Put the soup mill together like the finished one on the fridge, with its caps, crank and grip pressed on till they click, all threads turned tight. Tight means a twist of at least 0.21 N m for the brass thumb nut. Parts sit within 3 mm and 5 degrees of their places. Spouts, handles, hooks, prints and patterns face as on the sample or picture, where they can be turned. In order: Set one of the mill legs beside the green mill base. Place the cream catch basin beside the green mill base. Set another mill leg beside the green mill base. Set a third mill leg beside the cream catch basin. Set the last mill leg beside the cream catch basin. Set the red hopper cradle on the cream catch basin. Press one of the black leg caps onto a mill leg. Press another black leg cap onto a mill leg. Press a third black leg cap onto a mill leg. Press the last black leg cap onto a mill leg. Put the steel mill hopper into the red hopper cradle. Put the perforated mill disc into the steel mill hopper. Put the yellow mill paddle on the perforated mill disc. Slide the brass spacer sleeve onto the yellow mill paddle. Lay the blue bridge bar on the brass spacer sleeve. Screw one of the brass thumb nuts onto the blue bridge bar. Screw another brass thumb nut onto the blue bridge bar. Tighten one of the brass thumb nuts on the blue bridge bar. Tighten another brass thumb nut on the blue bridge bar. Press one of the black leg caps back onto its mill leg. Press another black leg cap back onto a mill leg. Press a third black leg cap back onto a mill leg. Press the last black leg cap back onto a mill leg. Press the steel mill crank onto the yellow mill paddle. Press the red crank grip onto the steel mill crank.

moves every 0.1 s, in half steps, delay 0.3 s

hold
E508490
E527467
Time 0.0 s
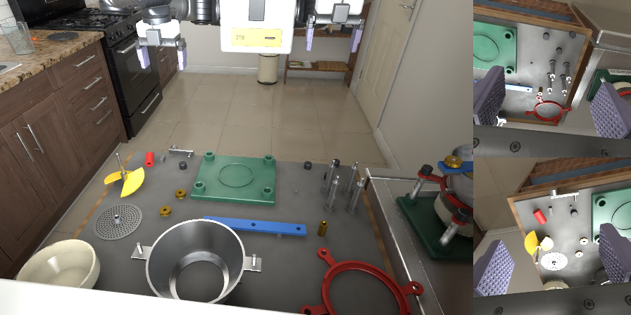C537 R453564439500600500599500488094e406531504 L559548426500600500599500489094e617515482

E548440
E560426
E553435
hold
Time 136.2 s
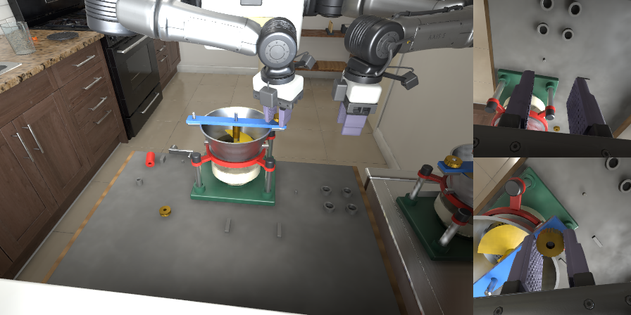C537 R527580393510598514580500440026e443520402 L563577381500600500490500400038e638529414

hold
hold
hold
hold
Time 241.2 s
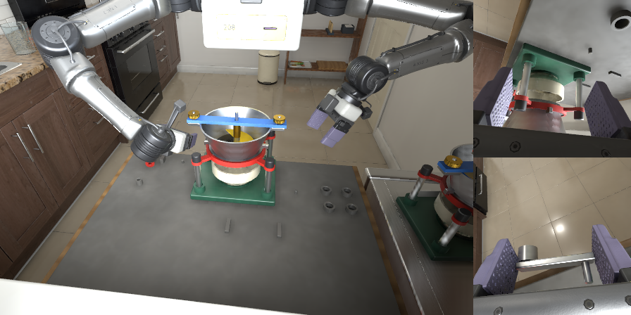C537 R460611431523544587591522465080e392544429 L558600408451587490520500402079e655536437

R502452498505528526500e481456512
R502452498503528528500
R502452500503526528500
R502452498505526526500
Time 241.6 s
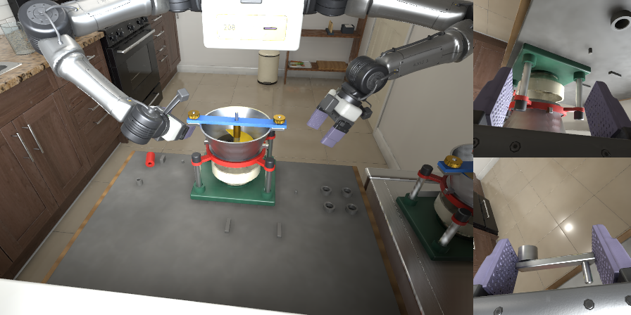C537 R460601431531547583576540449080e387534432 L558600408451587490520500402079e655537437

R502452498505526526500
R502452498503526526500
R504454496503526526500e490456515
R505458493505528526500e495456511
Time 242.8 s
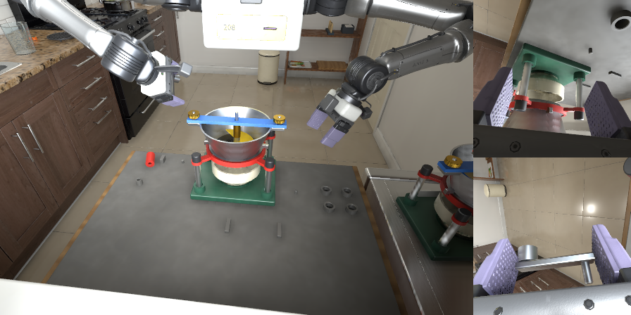C537 R464573428543565563499570429080e383508439 L558600408451587490520500402079e655536437

R520482478503526528500
R523484475503526528500
R525488475503526526500
R525490473503528526500
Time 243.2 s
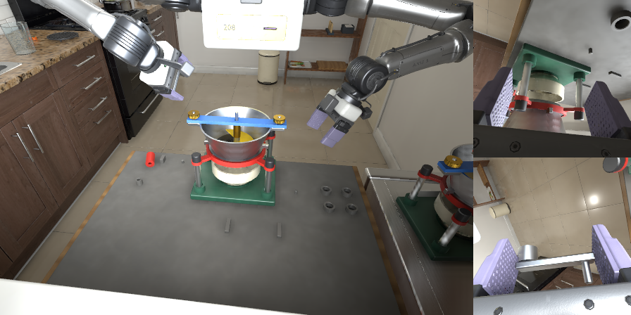C537 R468568423541572556471568433080e386503437 L558600408451587490520500402079e655536437

R527492471503528526500
R531494470503526526500
R533498468503526528500
R534500466503528528500e549480468
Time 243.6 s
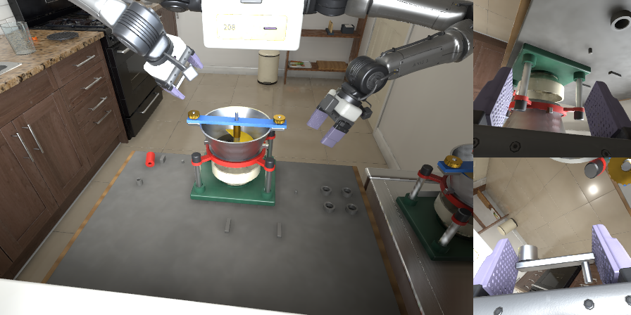C537 R474565418536579550444561444080e394495432 L558600408451587490520500402079e655536437

R534498466503528526500e549486470
R535500468505526526500
R534500466503526526500
R534500466503526526500
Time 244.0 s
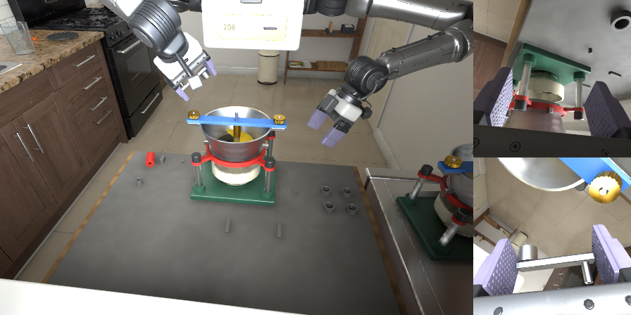C537 R481565410529584545422548459080e405489425 L558600408451587490520500402079e655536437

R534500466503526526500
R533504468503528526500
R527510473503528528500e556498478
R522516477503526528500e546508477
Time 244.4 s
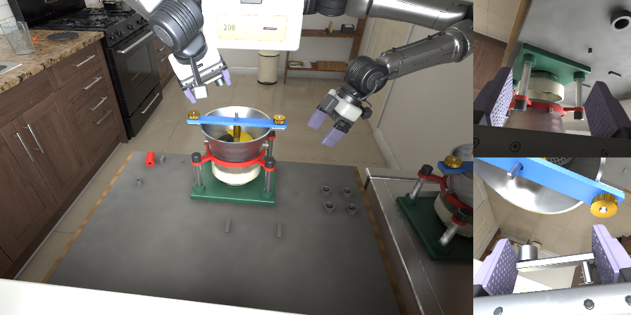C537 R489565403520588543408532478080e420484419 L558600408451587490520500402079e655536437

R516524484503526526500e538516478
R511528489503524524500e530518481
R506526495502518518500e521514488
R500516498501512512500
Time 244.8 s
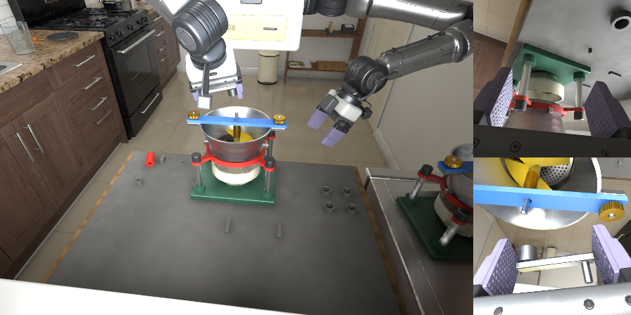C537 R494568397510590542401512498080e430485414 L558599408451587490520500402079e655536437

R498510500
hold
R500500500500500500500
hold
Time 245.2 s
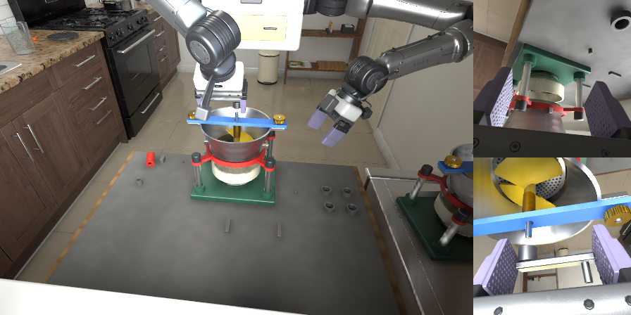C537 R495572396504591542401500511080e434487412 L558600408451587490520500402079e655536437

R500500500
R500506498502500500500
R500514498504500500500
R500518500
R500516500502500500500e495522492
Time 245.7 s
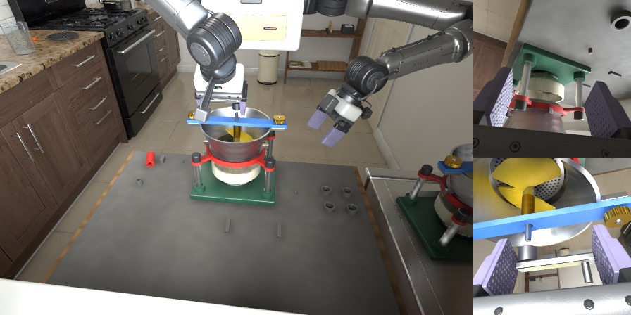C537 R495573396504590542401500511080e434487412 L558600408451587490520500402079e655536437

R500516500e491526491
R500518500e491524493
R500518500e497518494
R500518502e500512496
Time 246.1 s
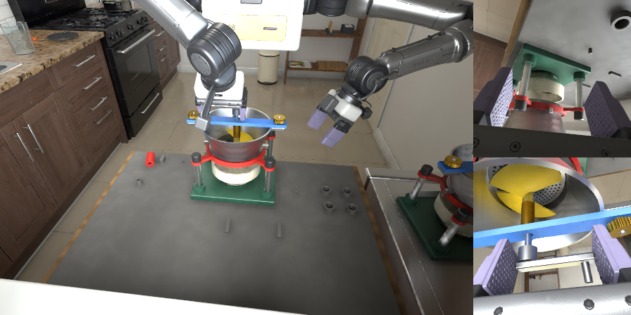C537 R495577396504590544401500511080e433492410 L558600408451587490520500402079e655536437

R500518504e504510496
R500522504500500502500e504510496
R500522504e506510495
R501520506
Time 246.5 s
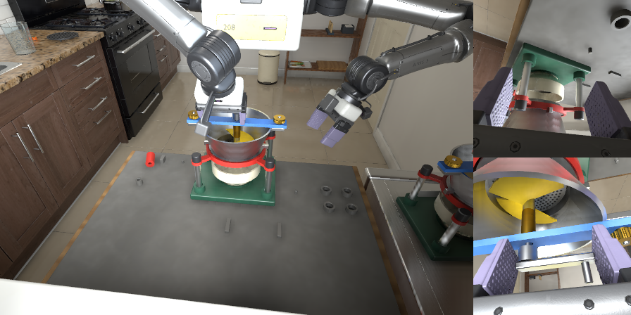C537 R495579396506590544401501511080e432494410 L557599408451587490520500402079e655536437

R501514506
R500506504
R500498502
R500492500
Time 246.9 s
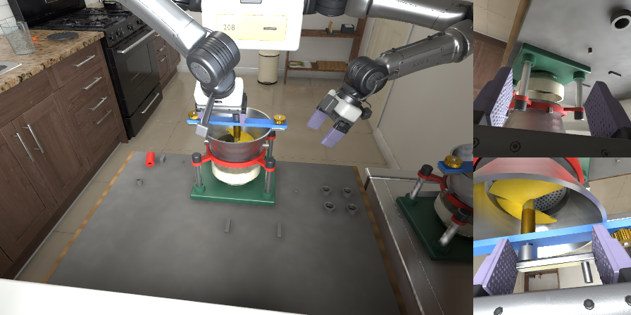C537 R495579396505589544401501511080e432495410 L557600408451587490520500402079e655537437

R500492500
R500494500
hold
hold
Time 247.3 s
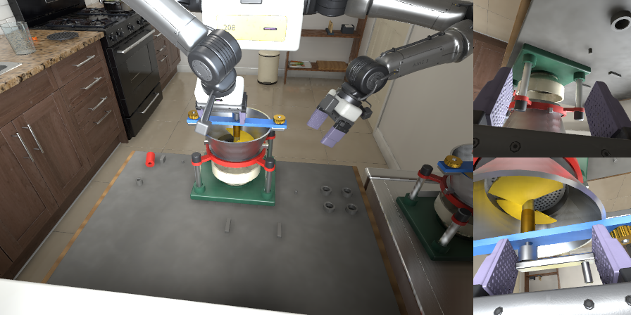C537 R495579396504590544401499511080e433494410 L558600408451587490520500402079e655537437

R499496494
R497496492
R497496492
R500496496
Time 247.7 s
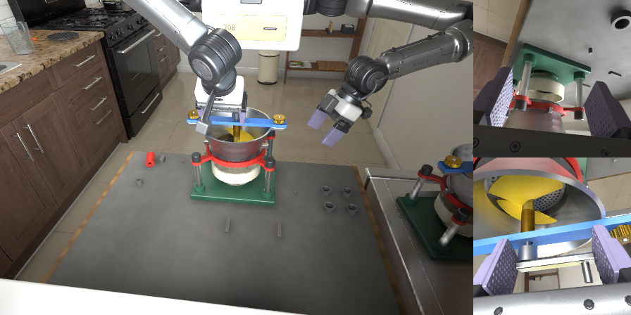C537 R495579396504590544401499511080e433494410 L558599408451587490520500402079e655536437

R500498498
R500502500
hold
hold
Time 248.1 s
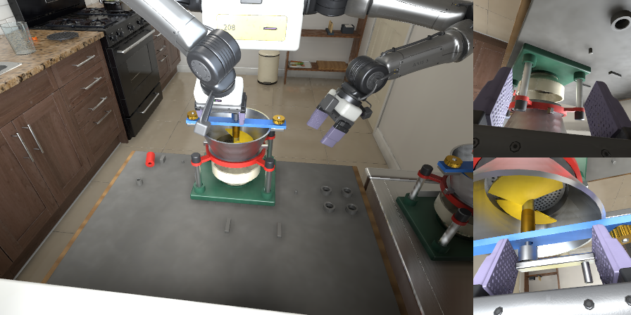C537 R495579395504590544401499511080e433494410 L558600408451587490520500402079e655536437

hold
hold
R500502500500500500513
hold
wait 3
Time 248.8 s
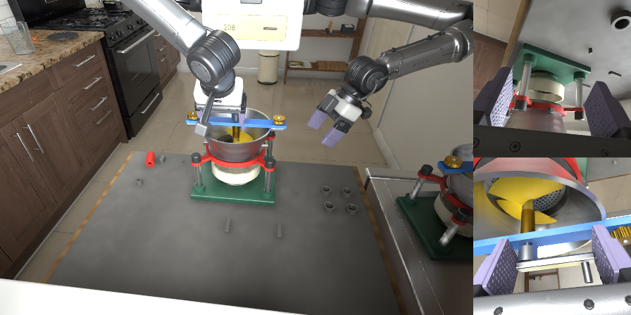C537 R495579395504590544401499511080e433494410 L558600408451587490520500402079e655536437

hold
hold
hold
R500484496
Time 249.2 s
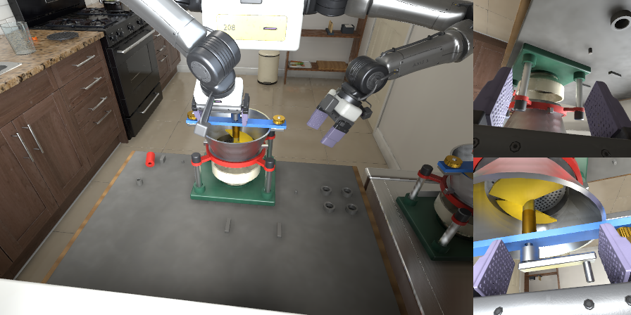C537 R495579395504590544401499511093e433494410 L558600408451587490520500402079e655536437

R499472494
R500478496e480514500
Re463550494
Re461568492
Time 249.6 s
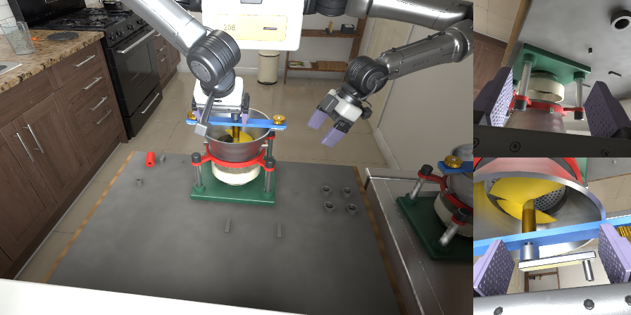C537 R495577395504590544401499511093e432493410 L558600408451587490520500402079e655536437

Re465570494
Re469572495
Re473576497
Re480578498
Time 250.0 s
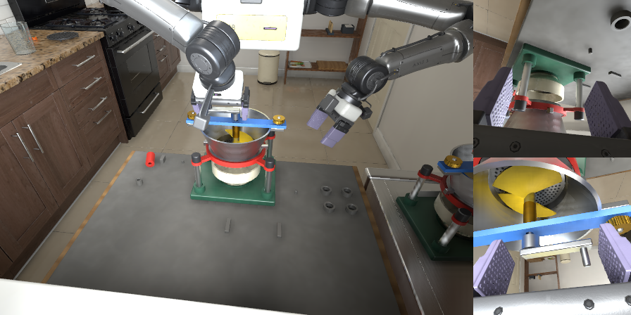C537 R495575395504590544401499511093e424505409 L558600408451587490520500402079e655536437

Re486578500
Re490578501 Le500500500
Re494582505
Re501580506
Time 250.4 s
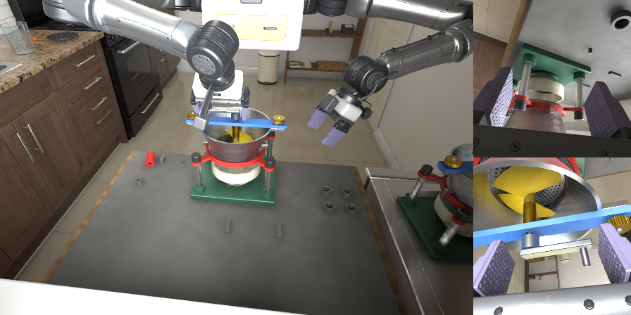C537 R495575395504590544401499511093e419522409 L558600408451587490520500402079e655536437

Re505576508
R498486498498500500460e507554505 L500500500
R492450499488498497460e494504503
R476428505477496496460
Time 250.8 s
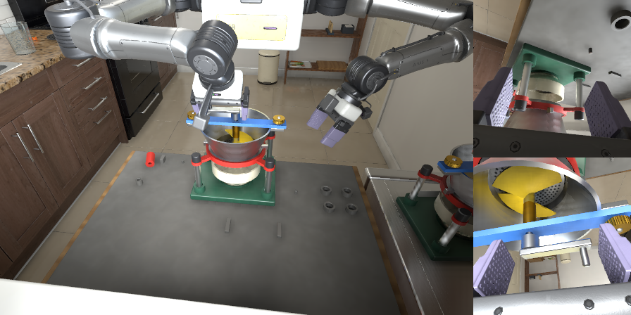C537 R495575395504590544401499511093e419539410 L558600408451587490520500402079e655536437

R446440518471494495460
R421470533469496495460
R408496542471496495466
R404510545471496495500
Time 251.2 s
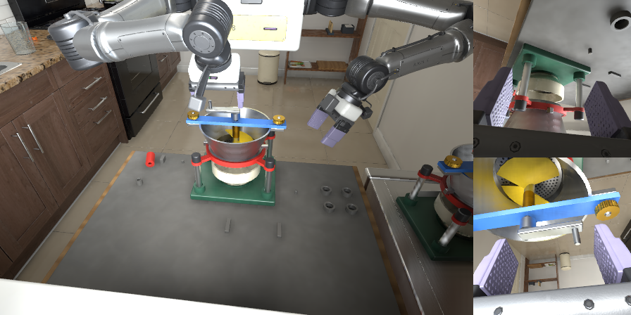C537 R491564395505594533400503509075e412537413 L558599408451587490520500402079e655536437

R404516545473496495500
R404516545473496497500
R404516545473496497500
R405520537471496495500
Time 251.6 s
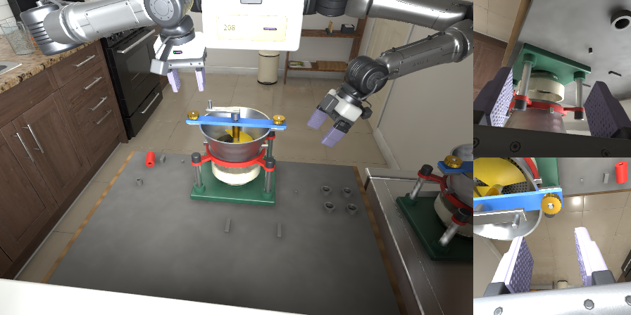C537 R471563404509599510400508505039e389536430 L558599408451587490520500402079e655536437

R405532517469494495500
R411546500469494495500
R420566491469496495500
R437582491469496495500
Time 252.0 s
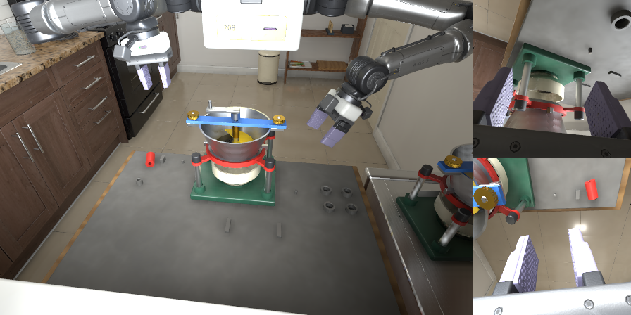C537 R450568413512599489401512499037e371537458 L558599408451587490520500402079e655536437

R456594499471496495500
R477602509471498495500
R496604517471498495500
R511598523473496495500
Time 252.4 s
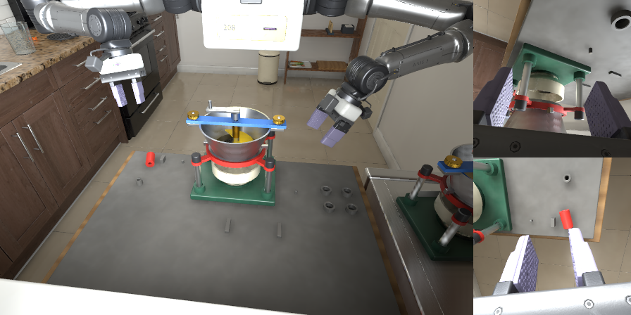C537 R434583411516593467401515492037e364537482 L558600408451587490520500402079e655536437

R519584526475496497500
R521572528477498496500
R518552518483498496500e506534513
R509528507490498497500e506534521
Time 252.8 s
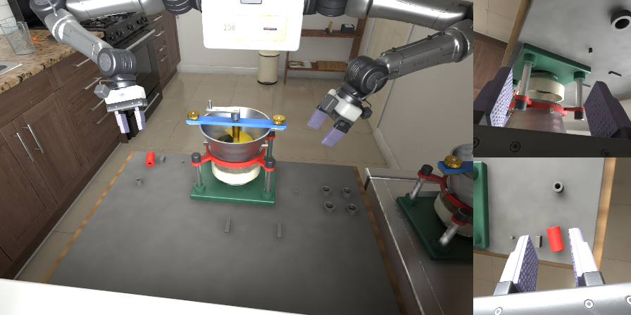C537 R433605415520584449402516487037e364541489 L558600408451587490520500402079e655536437

R500516500e507536529
R498514498496500500500e509538529
R500514500496500500500e509536529
R500512500e509532527
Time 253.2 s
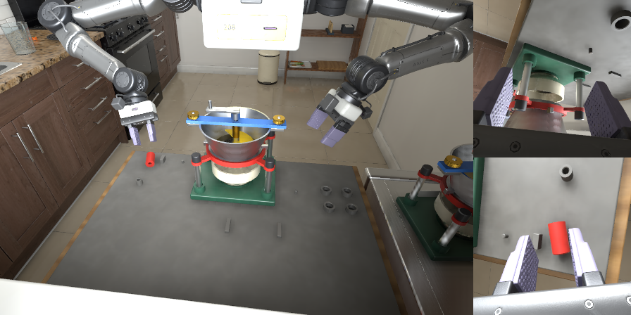C537 R436614419523577441403516483037e366549493 L558600408451587490520500402079e655536437

R498508500498500500500e506518517
Re503508508
hold
hold
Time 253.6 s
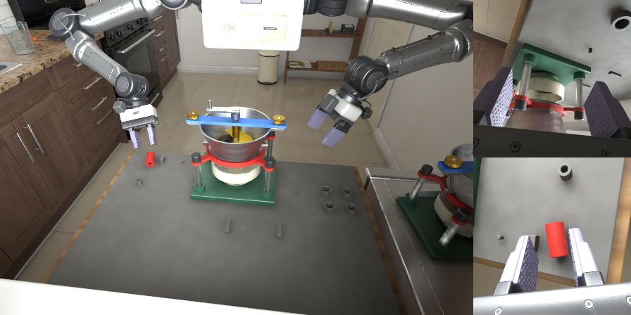C537 R436617419523576439403516483037e367555498 L558599408451587490520500402079e655536437

R504508498
R507520493
R509530489
R507536489
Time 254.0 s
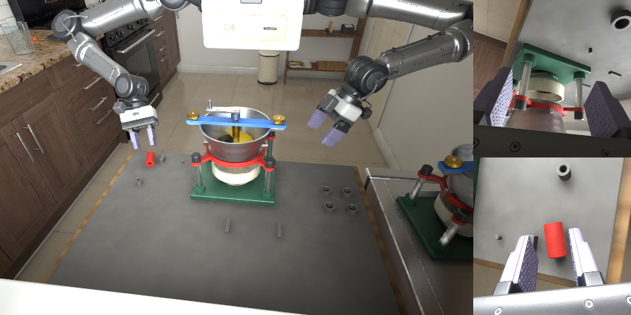C537 R436617418523576439403516483037e368556498 L558600408451587490520500402079e655536437

R503530492
R501520494
R502510496
hold
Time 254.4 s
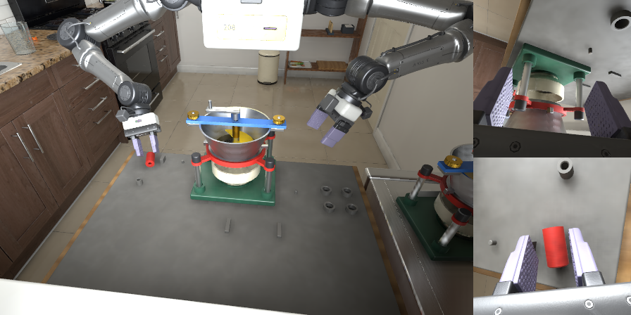C537 R437624416523576439403516483037e371563498 L558599408451587490520500402079e655536437

hold
R500500500500498500463
hold
hold
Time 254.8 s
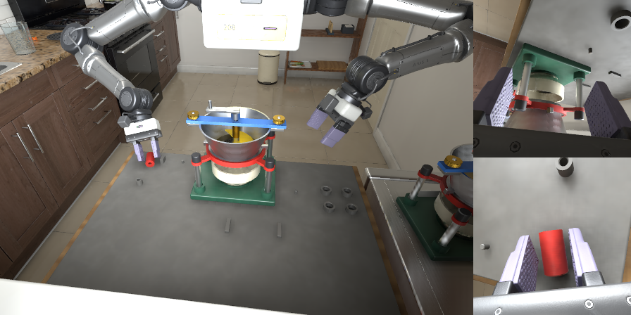C537 R438626415523576439403516483037e371565498 L558599408451587490520500402079e655536437

hold
hold
hold
hold
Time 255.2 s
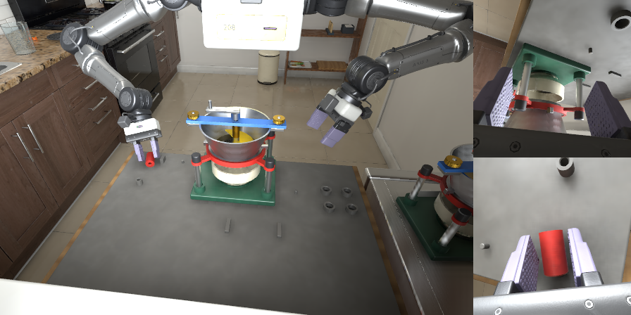C537 R438626415524576439403516482026e371565498 L558600408451587490520500402079e655536437

hold
R500486500502502500500
R500470500504504498500
R498456500511510493500
R498448502519516486500
